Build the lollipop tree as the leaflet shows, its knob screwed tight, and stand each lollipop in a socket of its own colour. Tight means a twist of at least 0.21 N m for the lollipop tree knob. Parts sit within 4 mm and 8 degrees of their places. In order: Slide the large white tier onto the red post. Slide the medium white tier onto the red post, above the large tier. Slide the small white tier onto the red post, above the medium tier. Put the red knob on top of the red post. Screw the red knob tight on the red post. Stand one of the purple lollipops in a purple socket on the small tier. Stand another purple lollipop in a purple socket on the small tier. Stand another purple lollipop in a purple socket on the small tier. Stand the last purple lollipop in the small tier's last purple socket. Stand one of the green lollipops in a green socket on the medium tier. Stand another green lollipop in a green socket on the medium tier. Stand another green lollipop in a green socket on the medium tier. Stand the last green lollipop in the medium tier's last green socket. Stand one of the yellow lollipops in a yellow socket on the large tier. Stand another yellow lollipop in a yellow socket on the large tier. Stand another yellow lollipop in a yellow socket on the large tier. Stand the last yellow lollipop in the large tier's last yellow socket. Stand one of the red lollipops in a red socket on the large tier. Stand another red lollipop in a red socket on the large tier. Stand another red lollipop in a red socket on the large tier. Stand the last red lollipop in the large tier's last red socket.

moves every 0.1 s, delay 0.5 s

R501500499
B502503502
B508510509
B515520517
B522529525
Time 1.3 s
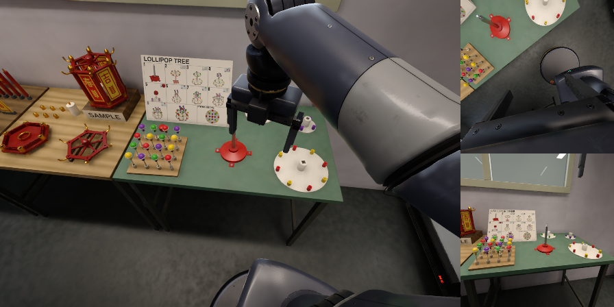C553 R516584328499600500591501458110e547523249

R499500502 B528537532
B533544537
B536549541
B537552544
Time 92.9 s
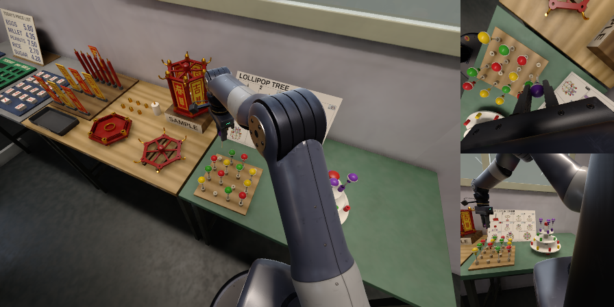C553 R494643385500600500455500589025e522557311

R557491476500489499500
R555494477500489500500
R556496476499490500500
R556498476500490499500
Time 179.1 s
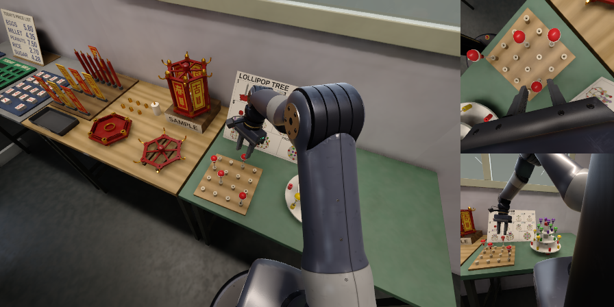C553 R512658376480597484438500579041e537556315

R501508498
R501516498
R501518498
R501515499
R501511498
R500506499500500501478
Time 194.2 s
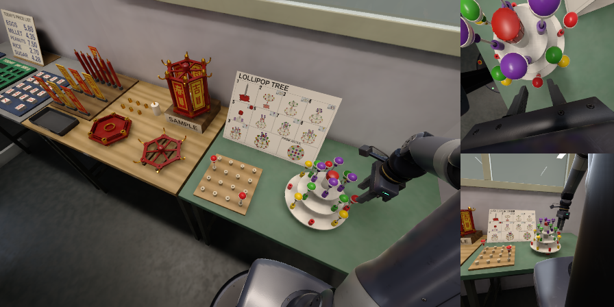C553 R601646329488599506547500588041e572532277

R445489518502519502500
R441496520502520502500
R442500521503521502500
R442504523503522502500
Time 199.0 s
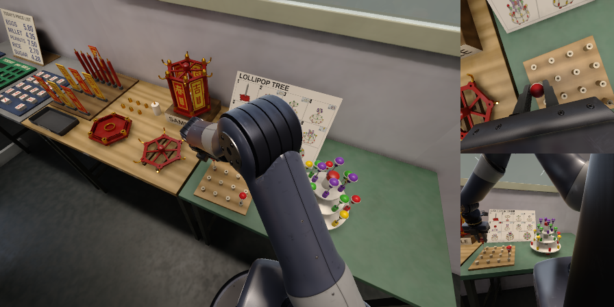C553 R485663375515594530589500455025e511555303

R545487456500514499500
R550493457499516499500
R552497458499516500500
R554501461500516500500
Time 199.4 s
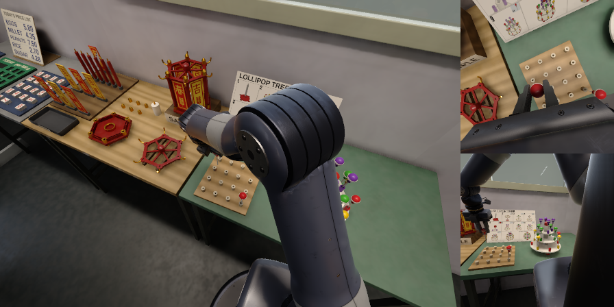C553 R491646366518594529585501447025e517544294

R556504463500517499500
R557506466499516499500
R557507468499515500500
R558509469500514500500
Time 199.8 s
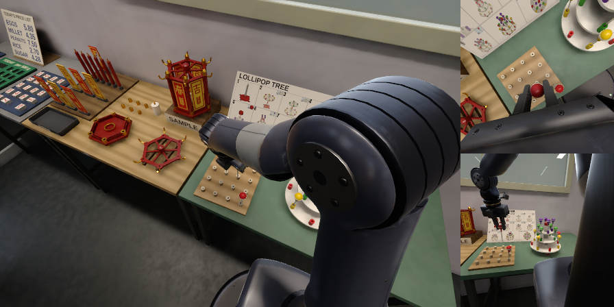C553 R510641348524594525571500430025e528532279

R559510471500513499500
R558512473500511499500
R555514476500509499500
R544515482500506499500
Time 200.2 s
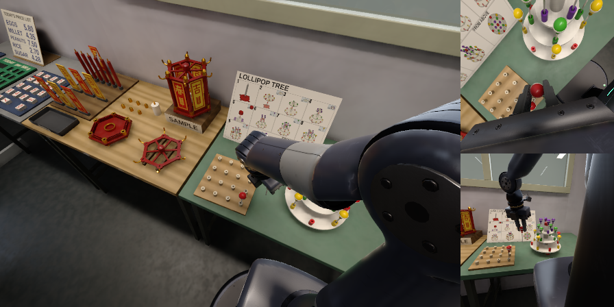C553 R534643332529594518553500415025e538527269

R530514488
R515508494
R505503498500500500500
R501500500
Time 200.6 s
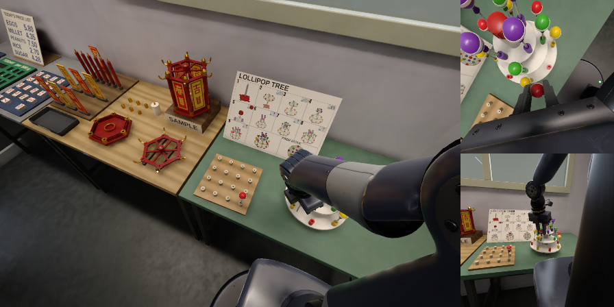C553 R559648320531594513537500407025e546525264

hold
hold
R501502500
R501504500
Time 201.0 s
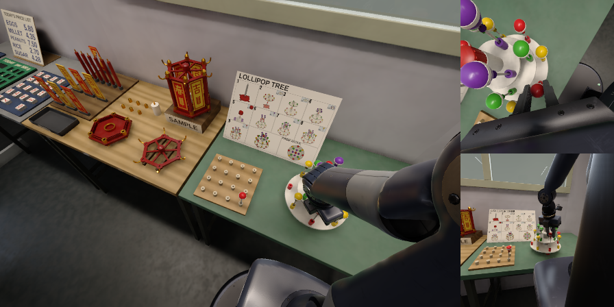C553 R570653316533594511533500406025e549525266

R501508500
R500512500
R500513500
R500511500
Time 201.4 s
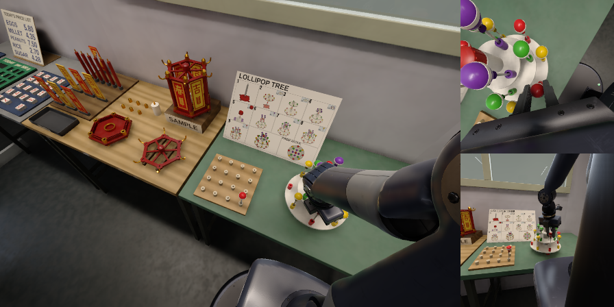C553 R570653316532594511533500406025e549525266

R500507499
R500504500500500500516
hold
hold
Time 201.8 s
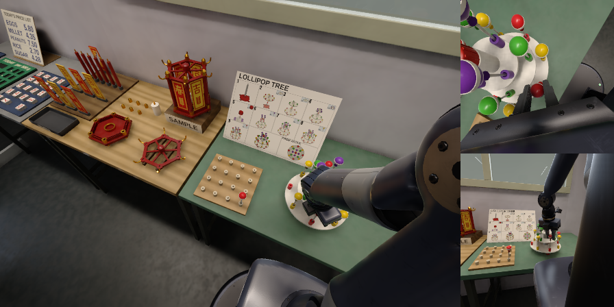C553 R570657317532594511533500406025e549527271

R501499499
R501497499
R501487499
R499474499
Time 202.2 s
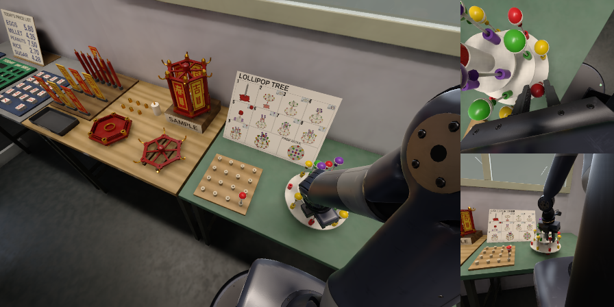C553 R570660317533594511533500406033e550528275

R495464498500502501500
R489461498500505502500
R476466500499507502500
R463476502499508503500
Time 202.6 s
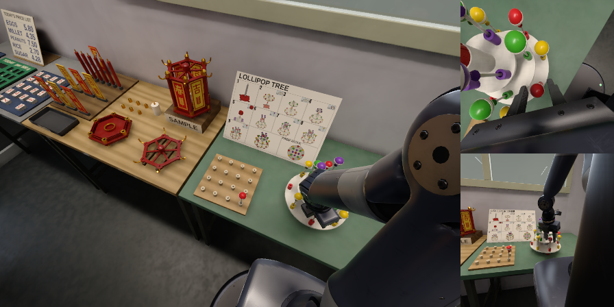C553 R570659316533594511533499406041e550528275

R452487506499510504500
R445496510499512505500
R442505516499513505500
R444510519499513505500
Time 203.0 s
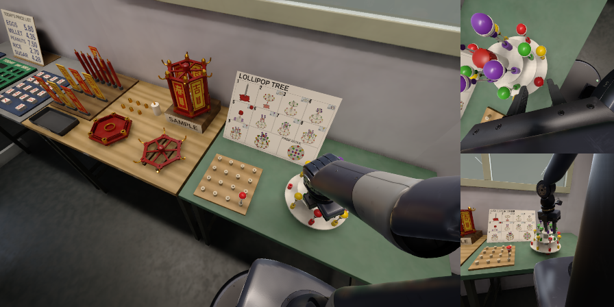C553 R566644316531594510528501404041e548524258

R445515522500513505500
R447519523500512505500
R453526524500510505500
R459531523501509504500
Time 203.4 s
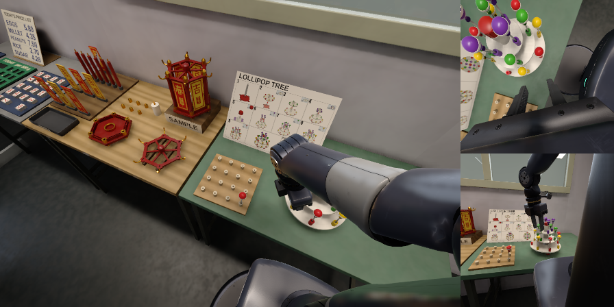C553 R544639319527596504513500401041e546524257

R473531516501506503500
R486528509
R495517504
R499506501
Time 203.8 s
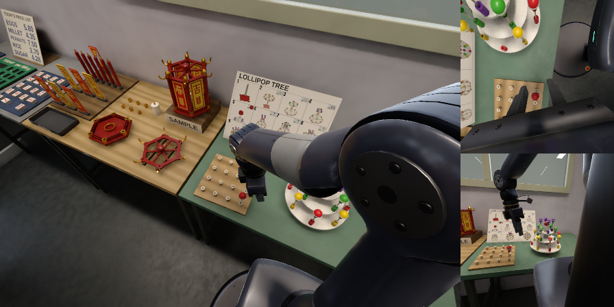C553 R521645329521598499495500400041e536528273

hold
hold
R505508499
R508516498
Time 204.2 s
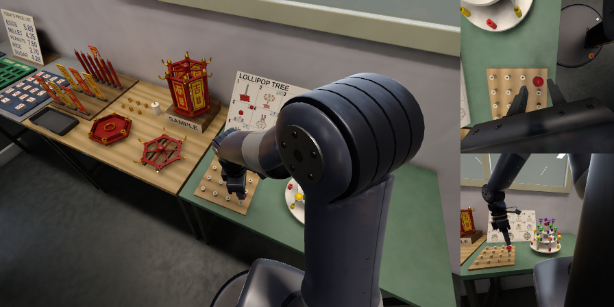C553 R510658335518598498488500401041e527536286

R506519498
R502517499
R501511499
R501505500500500500478
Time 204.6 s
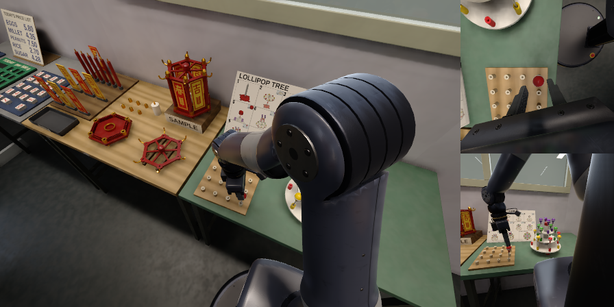C553 R510658335517598498488500401041e526536288

R501502499
hold
hold
hold
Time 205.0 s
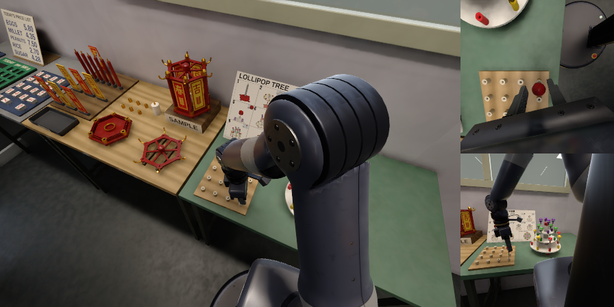C553 R512666335517598498488500401041e525539292

hold
R501497499500500500494
R501486499
R502474500500501500500
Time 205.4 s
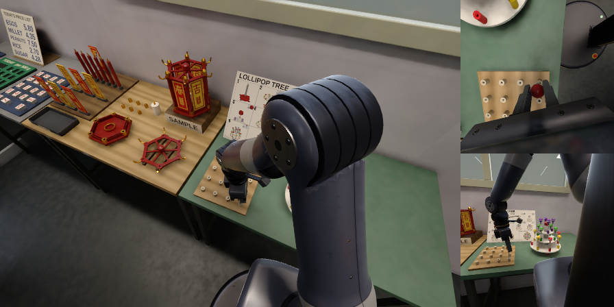C553 R512667335518598498488500401025e524540293

R507467503500503500500
R515466505500505500500
R531472510500508499500
R546479515500510498500
R556488517499512497500
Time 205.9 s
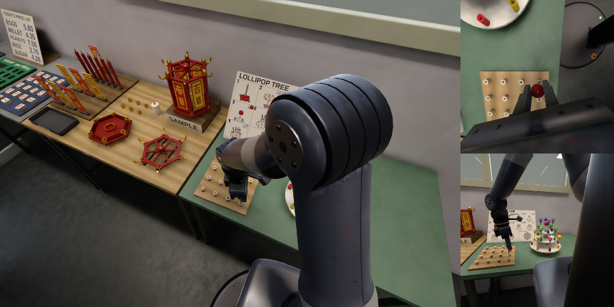C553 R512663335518598498488500401025e525539291

R559495517499513497500
R558503517499512498500
R555507516500510498500
R544510512500507498500
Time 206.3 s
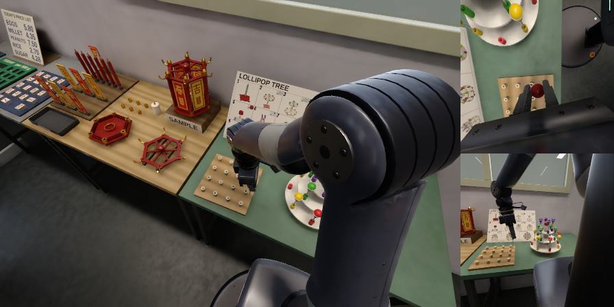C553 R522650338518598496479500402025e532534285

R530511507
R515507504500501499500
R505502501
hold
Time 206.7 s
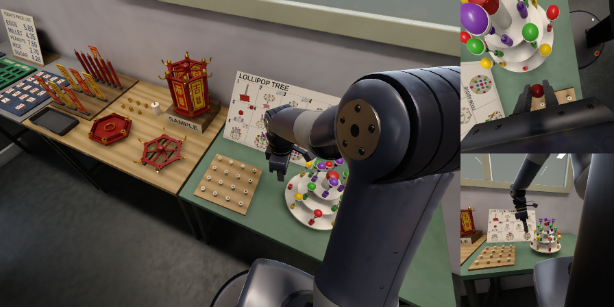C553 R547649346519598491461499408025e542534289

hold
hold
hold
hold
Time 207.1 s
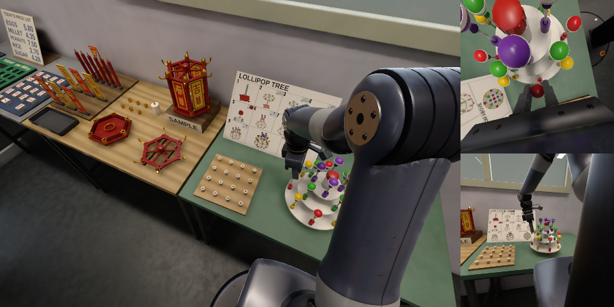C553 R557653349520597490457500410025e547537294

hold
R500501498
R501504497
R501508497
R501511498
R500512499
R500511499
R500507499
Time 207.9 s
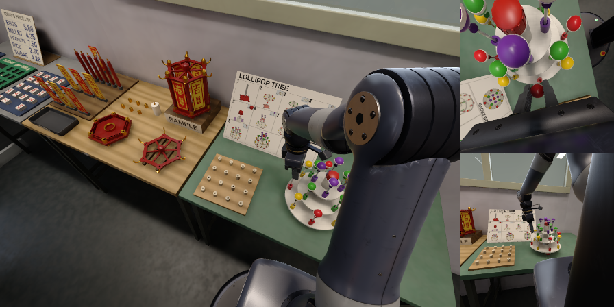C553 R557653349520597490457500410025e547537294

R501503499501500500516
R501501499
hold
hold
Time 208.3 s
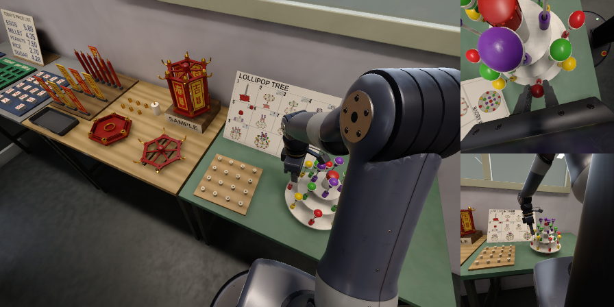C553 R557658349521597490457500410025e547539297

R500497499
R500486499
R500473499500500501520
R496461498501500502500
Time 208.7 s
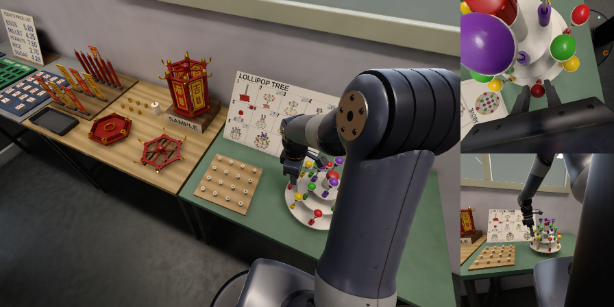C553 R557660349521597491457500410035e547540298

R490453496502500503500
R483448494502500505500
R478446493502500507500
R476446494503500507500
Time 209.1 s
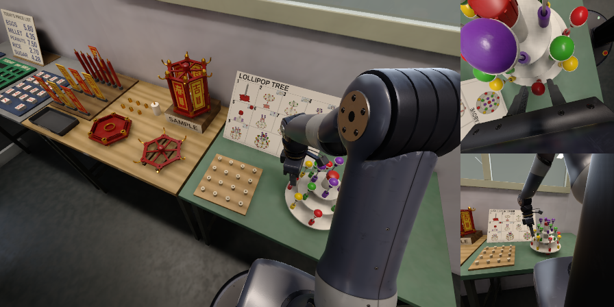C553 R557658348521597490457500410041e547539296

R477448495503500506500
R482457496502500505500
R489468497
R495483498
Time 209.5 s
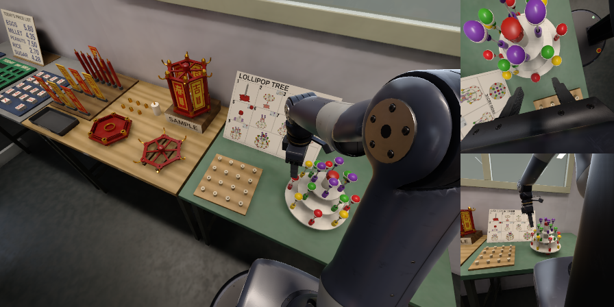C553 R553638347516598493457500410061e547531283

hold
hold
R501500500
hold
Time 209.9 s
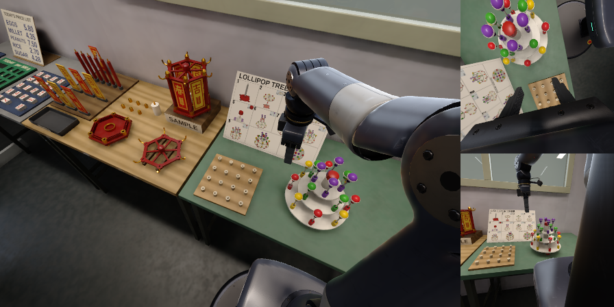C553 R543617345507600497457501410061e546526269

hold
hold
hold
hold
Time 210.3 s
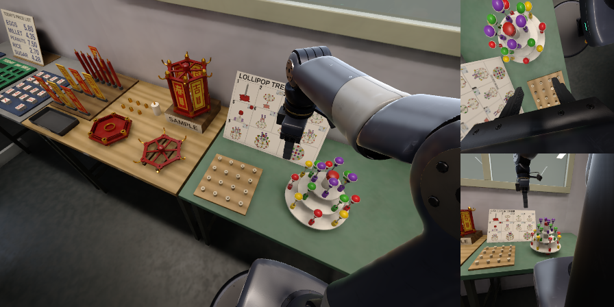C553 R542612345506600497457500410061e546526267

hold
hold
hold
hold
